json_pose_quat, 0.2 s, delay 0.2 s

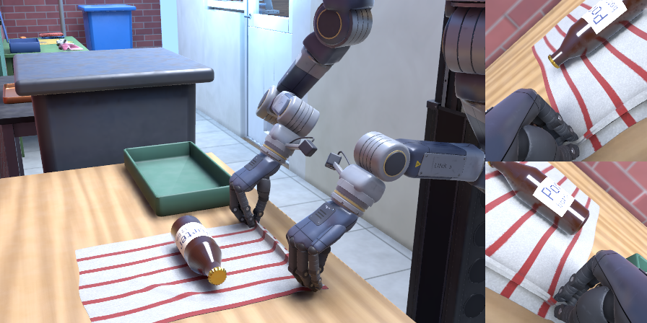R 346 -91 816, 0 2 -100, 100 0 0, 0, tips 14 38 125, 21 49 125, 4 50 125, -13 47 121, -28 49 109. L 342 157 816, 1 -2 -100, -100 0 -1, 0, tips 15 -36 125, 20 -49 125, 4 -47 124, -12 -47 122, -27 -49 110. Base. Camera 724 870 1287, -33 -89 -31, -94 35 0
{"right": {"position": [0.346, -0.091, 0.816], "rotation": [0.010, -0.708, -0.706, -0.007], "gripper": 0.000, "thumb": [0.014, 0.038, 0.125], "index": [0.021, 0.049, 0.125], "middle": [0.004, 0.050, 0.125], "ring": [-0.013, 0.047, 0.121], "little": [-0.028, 0.049, 0.109]}, "left": {"position": [0.342, 0.157, 0.816], "rotation": [0.005, 0.707, -0.707, 0.009], "gripper": 0.000, "thumb": [0.015, -0.036, 0.125], "index": [0.020, -0.049, 0.125], "middle": [0.004, -0.047, 0.124], "ring": [-0.012, -0.047, 0.122], "little": [-0.027, -0.049, 0.110]}, "base": [0.000, 0.000, 0.000]}

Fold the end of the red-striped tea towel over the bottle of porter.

{"right": {"position": [0.355, -0.092, 0.835], "rotation": [0.008, -0.709, -0.705, -0.005], "thumb": [0.020, 0.077, 0.105], "index": [0.018, 0.027, 0.115], "middle": [0.005, 0.041, 0.120]}, "left": {"position": [0.350, 0.159, 0.835], "rotation": [0.005, 0.707, -0.707, 0.007], "thumb": [0.020, -0.076, 0.104], "index": [0.019, -0.027, 0.114], "middle": [0.005, -0.039, 0.119]}}
